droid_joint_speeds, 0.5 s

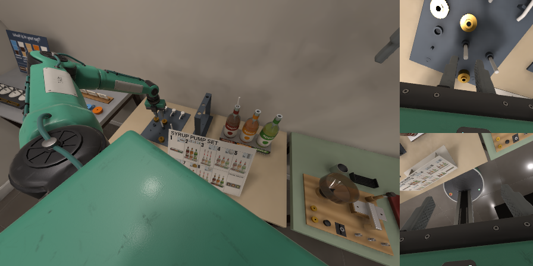R joints 137 33 -103 99 -49 98 -115, 485 -125 710, 0 0 -100, 0 -100 0, 110. L joints 83 76 -121 84 93 -51 37, 477 617 139, 1 -1 -100, 50 -86 1, 28. Torso joints 764. Base. Head 35 54. Camera 114 44 825, 47 33 -82, 57 -82 0

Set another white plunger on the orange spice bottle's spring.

[-0.01, 0.01, -0.01, 0.03, -0.01, -0.02, 0.01, 0.00, -0.17, -0.09, -0.01, -0.08, 0.02, 0.17, 0.01, 0.75, 0.014, 0.000, 0.000, 0.000, 0.00, 0.00]
